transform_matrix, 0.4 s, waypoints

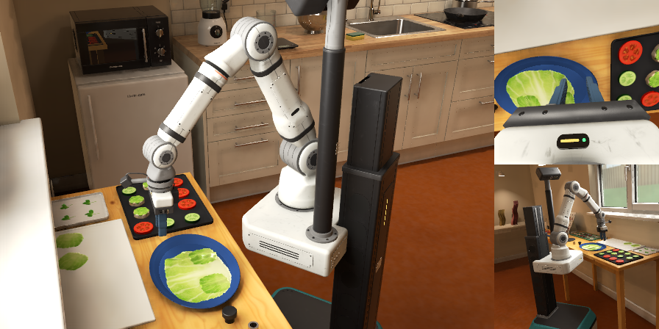R 280 409 93, 5 4 -100, 76 -65 1, 37. Base. Camera -535 1289 870, 47 -76 -45, -85 -52 -1
matrix: 0.653 0.756 0.053 0.280 0.754 -0.655 0.044 0.409 0.068 0.011 -0.998 0.093; gripper: 0.037
base: 0.000 0.000 0.000

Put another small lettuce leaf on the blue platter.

matrix: 0.719 0.680 0.141 0.439 0.670 -0.733 0.118 0.467 0.184 0.010 -0.983 0.092
